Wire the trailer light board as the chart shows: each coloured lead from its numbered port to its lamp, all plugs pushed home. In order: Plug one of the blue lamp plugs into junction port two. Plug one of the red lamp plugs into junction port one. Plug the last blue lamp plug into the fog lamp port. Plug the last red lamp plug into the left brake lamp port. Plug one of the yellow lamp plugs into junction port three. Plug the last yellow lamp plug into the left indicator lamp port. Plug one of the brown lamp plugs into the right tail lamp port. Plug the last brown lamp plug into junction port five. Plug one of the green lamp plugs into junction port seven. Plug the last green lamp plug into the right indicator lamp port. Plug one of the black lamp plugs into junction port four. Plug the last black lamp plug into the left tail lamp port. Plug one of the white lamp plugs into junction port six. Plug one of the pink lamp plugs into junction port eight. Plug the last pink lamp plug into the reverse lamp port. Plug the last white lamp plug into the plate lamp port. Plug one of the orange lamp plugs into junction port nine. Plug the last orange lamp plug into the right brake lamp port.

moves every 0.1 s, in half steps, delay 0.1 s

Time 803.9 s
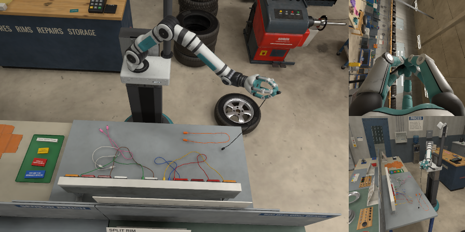C557 R627705425571467438441424474005t500484645i506494640m506504639r497508641l487504643e499687510

R439502494504508505500
R424502491504510505500
R409506489505510506500
R399510487507512505500
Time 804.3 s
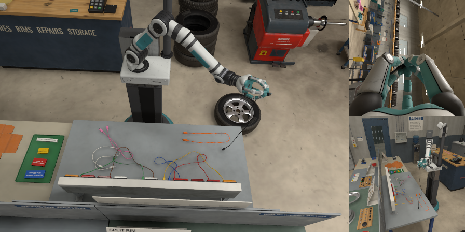C557 R611707423568471432442422475005t500484645i506494640m506504639r497508641l487504643e489680513

R395512488507512505500t500525483l530496479
R395518488505512506500
R400532488505512506500
R409546486505510503500
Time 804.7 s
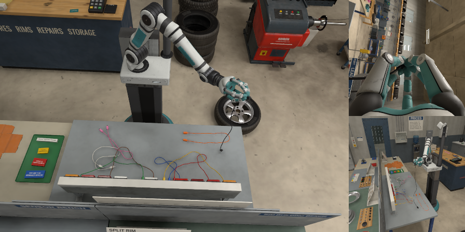C557 R589712420563477426444421476005t500484645i506494640m506504639r497508641l487504643e477674517

R420562487507510505500
R427576489508512506500
R431580491510514505500
R434582491511514506500
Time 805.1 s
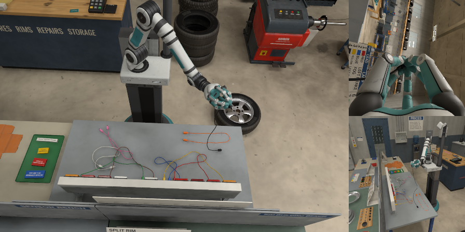C557 R572728417557484419445420476005t500484645i506494640m506504639r497508641l487504643e475673517

R434582491511514506500
R436582489511516506500t500523484i482510484m487486486r511481483l528494481
R438584490512516508500t500521487i484509488m489489490r510483487l525494485
R438584490512516508500t500518489i487508491m491491492r508486490l521493488
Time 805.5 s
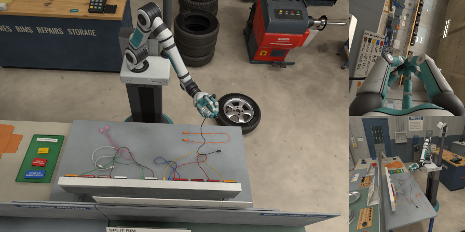C557 R558747414549495413447419475005t500484645i506494640m506504640r497508641l487504643e476675513

R438584490514516507500i488508491
R440584488512516505500r508486489l522493487
R439584487512516505500
R441584487515516505500
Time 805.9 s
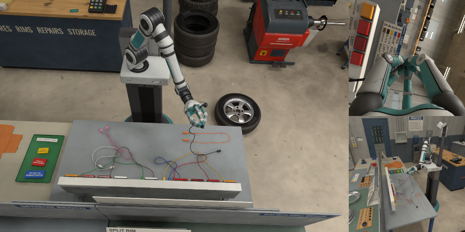C557 R545767411538506408448419474005t500484646i506494641m506504640r497508642l486504643e481678507

R441584487515518505500
R443584486514518504500
R443584486514516504500
R443586483514516504500
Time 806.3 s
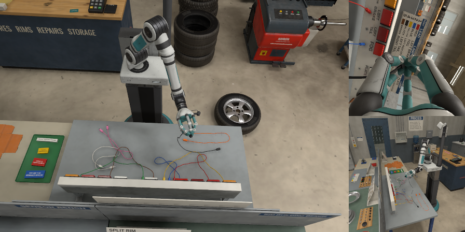C557 R532787407526517405447420471005t500484646i506494641m506504640r497508642l486504643e485684499

R443586483514516504500
R443586483515516503500
R445586482515516503500t501520487i486509488m489490489r509485487l524493485
R446586480515516503500t501519488i487509490m490491491r508486489l522493487
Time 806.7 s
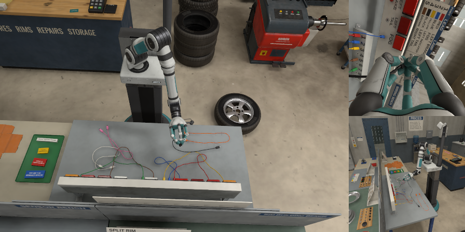C557 R520807403514528405445422469005t500484646i506494641m506504640r497508642l486504643e490693488

R448586479514516501500t501521486i484509487m488489488r510484486l525494484
R448584476514516501500t501524484i482510484m487486485r511481483l528494481
R448586476514514501500t501526482i479511481m485484482r513479479l531495477
R448586473514514501500t501526482m485484483r513479480l531495478
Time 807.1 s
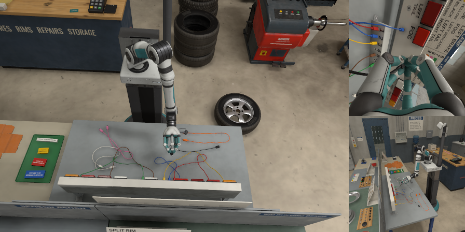C557 R508827397502538408442425468005t500484646i506493641m506504640r497508641l487504643e491705477

R451586471513514500500t501526482
R453586470513514500500t501526482
R454586465513512500500
R459578464511510498500
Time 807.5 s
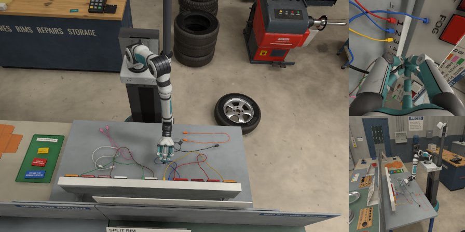C557 R498847389493547412439428467005t500484646i506493641m506503640r497508641l487504643e489719466

R475546480507508499500
R492512497
Rt501524484i481511484m487487486r511481483l528494481
Rt501519488i487509490m491492492r508486489l522492488
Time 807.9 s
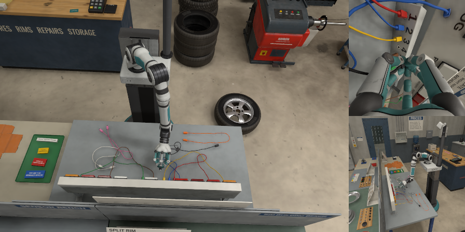C557 R495854386490550414437430467005t500484646i506493641m506503640r497508641l487504643e489724463

Rt501519488
R496498501t501519488l522492487
Rt501519488m490491491
R492514494502502499500
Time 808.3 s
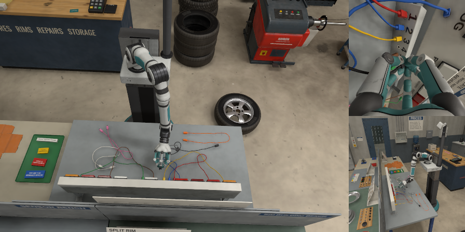C557 R494854386490550414437430466005t500484646i506493641m506504640r497508642l486503643e488724463

R482542476504504499500
R476554466504504499500
R478546469504504499500t501521487i486509488m489490489r509485487l524493485
R487528482t501523485i483510486m487487487r511482484l527494482
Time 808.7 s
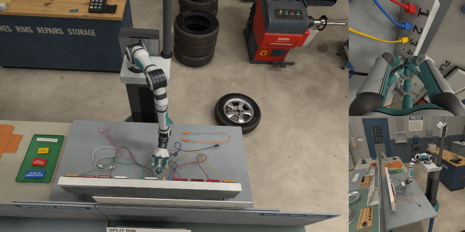C557 R490864380488553416436431466005t500484646i506493641m506504640r497508642l486503643e486733459

R495510494t501525483i480511483m486485484r512480481l530494479
Rt501524484i481511484m487486486r512481483l529494481
Rt501519488i487509490m490491491r508486489l522492487
Rt501519488
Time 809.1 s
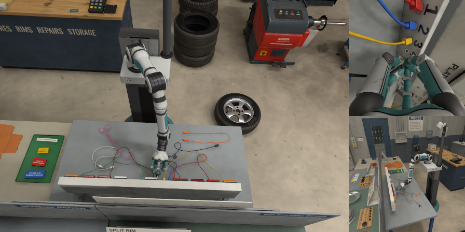C557 R490866379488553416436431466005t500484646i506493641m506504640r497508641l486503643e485735458

Rt501519488
Rt501519488
R500494503
hold
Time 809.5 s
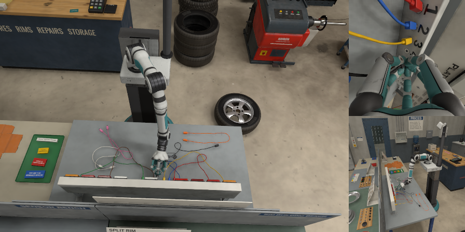C557 R490865379488553416436431466005t500483646i506493641m506504640r497508642l486503643e485734458

hold
hold
R502510499493504501500
R505520496489506502500
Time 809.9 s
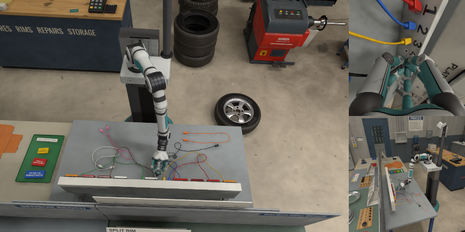C557 R490866378486551415435431468005t500483646i506493641m506504640r497508642l486503643e486736458

R506520495t501521487i486509488m489490489r509485487l524493485
R505514490497500500500t501520488i487509490m490491491r508486489l523492487
R502508490t501519488
R501504492t501520488
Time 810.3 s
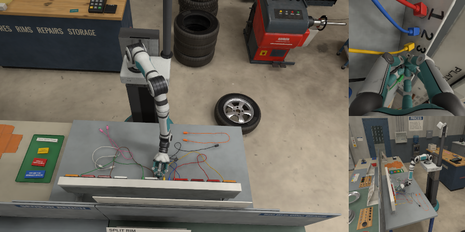C557 R492870376485548414435429472005t500483646i506493641m506504640r497508642l486503643e488742457

R499502493t500519489l522498486
R499500493
R499496493
R498496494
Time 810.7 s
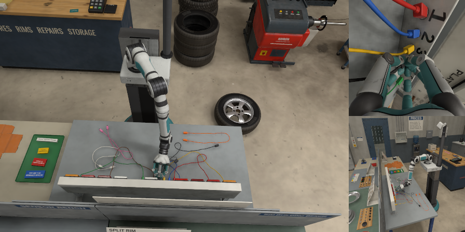C557 R492871374485548414435429471005t500484646i506493641m506504640r497508642l486504643e487743457

hold
hold
Rt500521487i484510487m488488488r510483486l526498483
Rt500519489i487509490m490490491r508485489l522498486
R499498498
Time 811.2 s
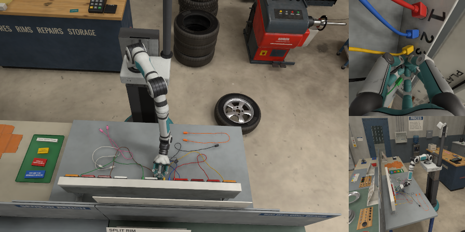C557 R492871374485549414436429471005t500484646i506493641m506504640r497508642l486504643e487743457

Rt500520487i485510488m489489489r509484487l524498484
R498498494t500523485i482511485m487486486r511481484l527499481
R498498491t500525483i479511482m485484483r513479481l530499478
R497498490t500526482i478512480m484483481r514478479l531500476
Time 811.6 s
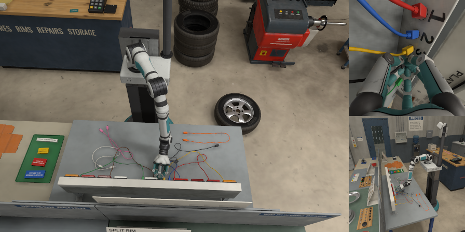C557 R492871373485549414436429471005t500484646i506493641m506503640r497508642l486504643e487744457

R497498484
R497498481
R496498480
R496498477m485484482l530499477
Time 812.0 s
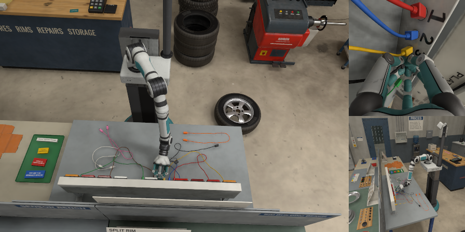C557 R492871373485549414436429471005t500484646i506493641m506503640r498508642l487504643e487744457

hold
hold
R495498494
R496498501
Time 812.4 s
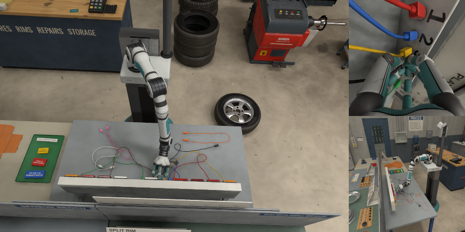C557 R492871371486549414436429470005t500484646i506493641m506503640r498508642l488504642e486744456

R495498507
R495496510
R495496510
hold
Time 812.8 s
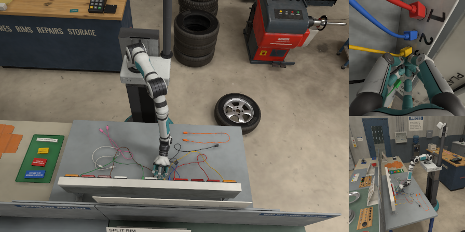C557 R492871372486548414436429471005t500484646i506493641m506502640r498508641l488505642e487744456

Rl529499478
hold
Ri478511481m485485483r512478480l528500478
R495498504t500518488i487508489m490492491r506486488l520498486
R496496501t500501497i505502500m502507502r495502500l501494498
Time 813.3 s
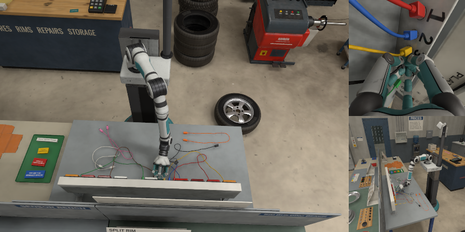C557 R492871372486548414436429471005t500484646i506493641m506502640r498508641l488505643e487744457

R496494501t500489500i519497505m510519506r486514505l486489503
R497492503t500488501i521496506m510519507r486515506l485489504
R498492507t500489501i517498505m508515505r489511504l485489504
R501490507t500495501i505501502m504508504r497503502l492492503
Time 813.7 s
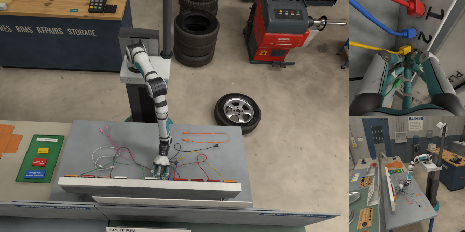C557 R491870372485549414436429471031t500474646i522490646m513516644r486520646l476496645e487743457

R502490511t500494500i504501500m506509503r497502500l495494501
R501488520t500491500i505499500m508512502r496504500l496498500
R498486531500496500500t500491500
R497482539500490500500i504499500m502503500l499501500
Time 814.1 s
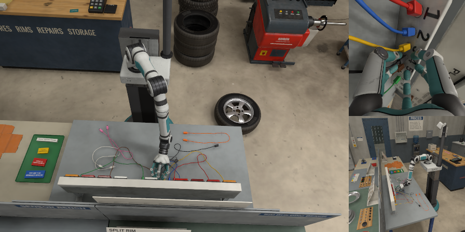C557 R492868375486548414436429471049t500465646i529491646m519527647r482524647l469489647e487739458

R499476551502482499500t500501500m500499500
R505472561502474499500t500504500
R515472566503468500500t500505500m499498500
R528474566503464500500
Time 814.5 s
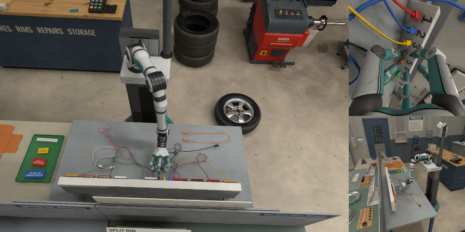C557 R493863387500550413441430460052t500465647i531490646m520528647r480526647l469490647e485730459

R541478560503464500500
R550480552503464500500
R556484547503462500500
R562486544503462500500
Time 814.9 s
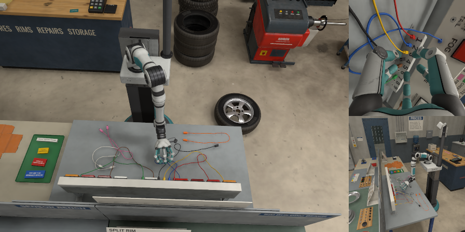C557 R504858400523552418455431444050t500467647i531490646m519527647r480526647l469490647e485724461

R566488540503462500500
R568490536503462500500
R570492532504462502500
R571492531503462503500
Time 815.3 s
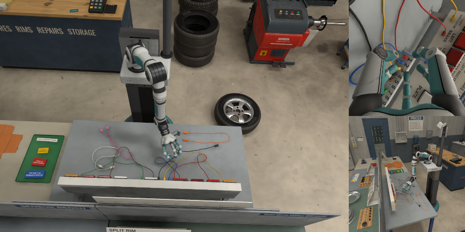C557 R520856409544554428473432432050t500467647i531490646m519527647r480526647l469490647e487721464

R573494530503462503500
R574496528503462500500
R573498524503462500500
R573498524503462503500
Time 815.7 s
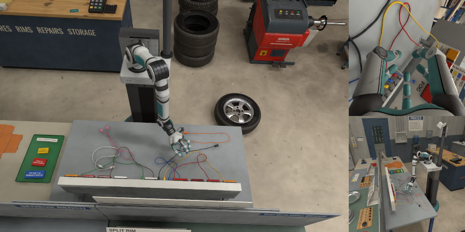C557 R537856415561556444494433426050t500467647i531490646m519527647r480526647l469490647e490720466

R572498525503462503500
R571500524503462503500
R571502521503462503500
R569502519501462502500
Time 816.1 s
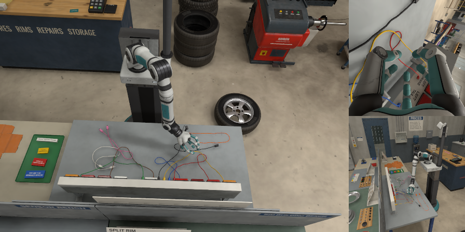C557 R553856421573559465518435426050t500467647i531490646m519527647r480526647l469490647e493722467

R567504519501462502500
R565504520501462504500
R564506522501462504500
R564506519500462503500
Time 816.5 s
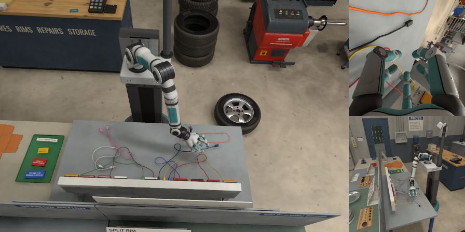C557 R569858426578561487540436434050t500467647i531490646m519527647r480526647l469490647e497727467

R563510517500462503500
R560510517500464503500
R554512517500466503500
R546512516500470503500
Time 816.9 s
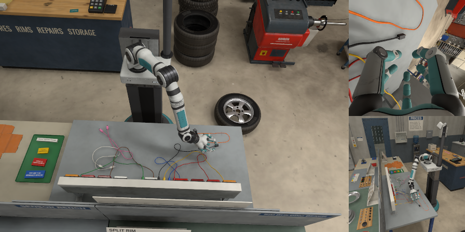C557 R583861430577563509558437448050t500467647i531490646m519527647r480526647l469490647e502736468

R532512512500476503500
R522512507500482500500
R511506506500490500500
hold
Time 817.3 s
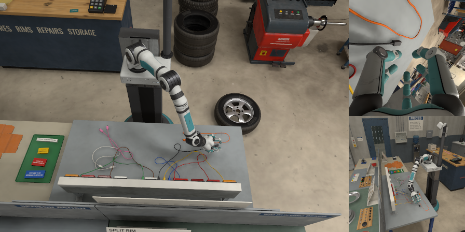C557 R590864432573564522567438458050t500467647i531490646m519527647r480526647l469490647e504743468

hold
hold
R510508518
R519522534
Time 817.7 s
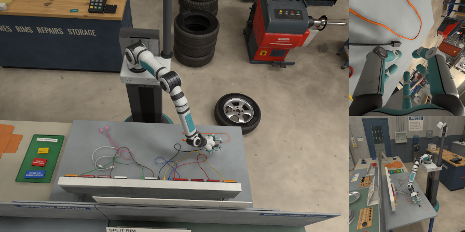C557 R590864433573564522567438459050t500467647i531490646m519527647r480526647l469490647e505744468

R517536535500498500500
R512544526t500502500i499500500m499498500r501499500l502500500
R506538516i498501500m498497499r502498499l504501499
R501526507t500508497i490503496m493490495r507491495l511504495
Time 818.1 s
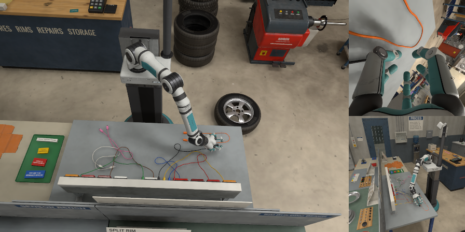C557 R594873439573565523568439459048t500468647i531490646m519526647r481526647l470490647e508751470

R497514503499500498500t500502500i498501500m498498500r502498500l503501500
R496508501t500504501i497501501m498497501r502497501l503501501
R496504501t500505501i497501502m498497502r502497502l504501502
R496504501t500509501i492502501m495493501r505493501l508502501
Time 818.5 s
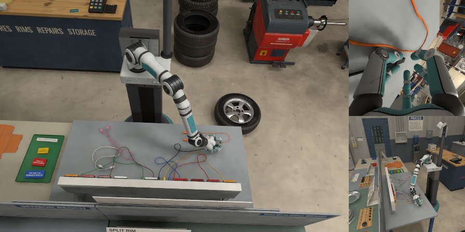C557 R594877439573564523567438460037t500473647i527492646m516521646r484522646l475492646e508754470

Rt500511500i490503500m493491500r506491500l510503500
R497498503t500499500i490503500m497496500r504494500l499499500
R497498503i494502500m497495500r503496500
Rt500508497i494502497m496494497r504495497l510500496
